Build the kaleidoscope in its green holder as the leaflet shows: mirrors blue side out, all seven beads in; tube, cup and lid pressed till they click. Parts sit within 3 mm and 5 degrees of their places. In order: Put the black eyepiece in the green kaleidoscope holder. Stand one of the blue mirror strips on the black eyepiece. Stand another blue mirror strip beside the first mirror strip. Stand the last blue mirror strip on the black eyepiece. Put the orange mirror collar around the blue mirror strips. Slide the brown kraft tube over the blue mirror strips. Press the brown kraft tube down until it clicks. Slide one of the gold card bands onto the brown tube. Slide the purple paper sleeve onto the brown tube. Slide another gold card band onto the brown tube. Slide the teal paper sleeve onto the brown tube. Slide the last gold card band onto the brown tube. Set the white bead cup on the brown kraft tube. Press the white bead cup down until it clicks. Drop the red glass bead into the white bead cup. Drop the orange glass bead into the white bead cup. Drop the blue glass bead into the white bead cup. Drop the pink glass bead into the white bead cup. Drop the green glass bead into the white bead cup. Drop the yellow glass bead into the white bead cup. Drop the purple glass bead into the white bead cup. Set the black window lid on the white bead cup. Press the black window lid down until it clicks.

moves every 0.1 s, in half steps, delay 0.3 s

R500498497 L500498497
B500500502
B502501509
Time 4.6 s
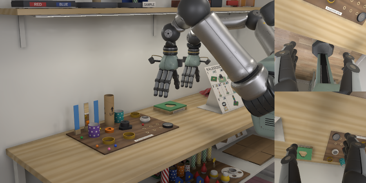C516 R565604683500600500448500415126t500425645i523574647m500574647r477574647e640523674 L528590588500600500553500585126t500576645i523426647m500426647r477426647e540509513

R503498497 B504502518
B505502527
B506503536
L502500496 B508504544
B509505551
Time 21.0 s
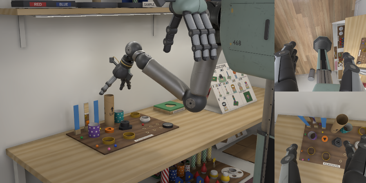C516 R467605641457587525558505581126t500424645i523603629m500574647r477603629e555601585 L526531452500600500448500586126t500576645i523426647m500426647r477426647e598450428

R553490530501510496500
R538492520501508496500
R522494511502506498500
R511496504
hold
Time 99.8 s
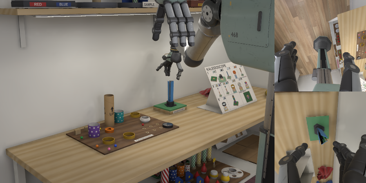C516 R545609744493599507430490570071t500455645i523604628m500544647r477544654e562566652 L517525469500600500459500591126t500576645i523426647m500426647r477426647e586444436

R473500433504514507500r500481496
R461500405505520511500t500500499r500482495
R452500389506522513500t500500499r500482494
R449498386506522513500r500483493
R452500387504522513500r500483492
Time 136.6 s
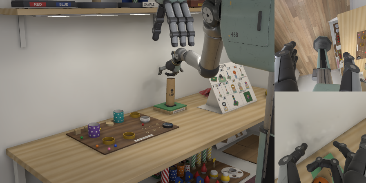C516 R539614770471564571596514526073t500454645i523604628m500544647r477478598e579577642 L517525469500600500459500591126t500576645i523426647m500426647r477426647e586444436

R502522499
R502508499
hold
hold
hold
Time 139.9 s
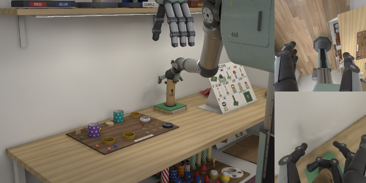C516 R539627769472564571596514526073t500454645i523604628m500544647r477478598e578577643 L517525468500600500459500591126t500576645i523426647m500426647r477426647e586444436

R505418488
R516430452502498499500
R525454412503494497500e529546432
R531470389505494495500
R532476379505494495500
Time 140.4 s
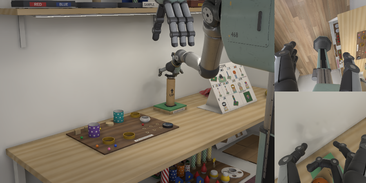C516 R539612769471564572596514526073t500454645i523604628m500544647r477478598e579578641 L517525469500600500459500591126t500576645i523426647m500426647r477426647e586444436

R522488378503492497500
R508502379503490497500e517536400
R478526392505488496500
R449548406505484496500
R425564434504484499500
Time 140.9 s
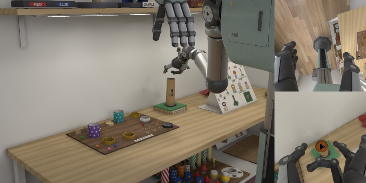C516 R546603740470562573595509531073t500454645i523604628m500544647r477478598e585591617 L517525468500600500459500591126t500576645i523426647m500426647r477426647e586444436

R413570458504484499500
R408576468506484500500
R407578472506486500500
R409574474506486500500
R409572474506486500500e473502501
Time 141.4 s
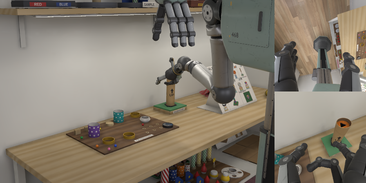C516 R530616718462560571590504544073t500454645i523604628m500544647r477478598e587596597 L517525468500600500459500591126t500576645i523426647m500426647r477426647e586444437

R409574472506486500500
R411572473507486502500
R425560477507488502500
R448542485504492501500
R473520491
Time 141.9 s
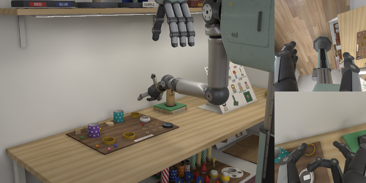C516 R504638711453556568583501556073t500454645i523604628m500544647r477478598e579597595 L517525469500600500459500591126t500576645i523426647m500426647r477426647e586444437

hold
hold
hold
hold
hold
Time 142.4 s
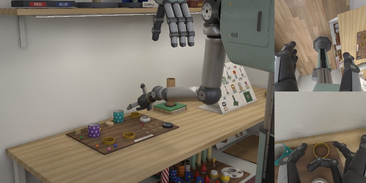C516 R491648707448553567579500561073t500454645i523604628m500544647r477478598e573597597 L517525469500600500459500591126t500576645i523426647m500426647r477426647e586444436

hold
hold
R502514499
R502530501
R501538502
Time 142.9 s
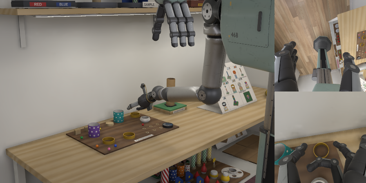C516 R491648707448553567579500561073t500454645i523604628m500544647r477478598e573597597 L517525469500600500459500591126t500576645i523426647m500426647r477426647e586444437

R501534502
R502532501
R504526499
R504514499
R502502499
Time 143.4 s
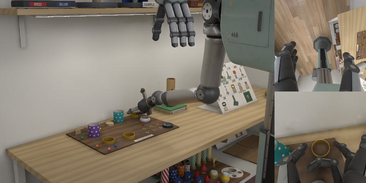C516 R491655708448553567579500561073t500454645i523604628m500544647r477478598e571596599 L517525469500600500459500591126t500576645i523426647m500426647r477426647e586444436

hold
hold
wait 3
R502496501
hold
R502498499
